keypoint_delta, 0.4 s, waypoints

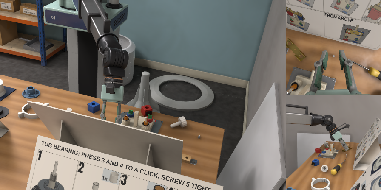R -54 669 902, -1 83 -56, -100 0 1, 30. Base. Camera 752, 4 51 86, 100 -8 0

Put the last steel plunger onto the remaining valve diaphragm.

R500551499 B500500500
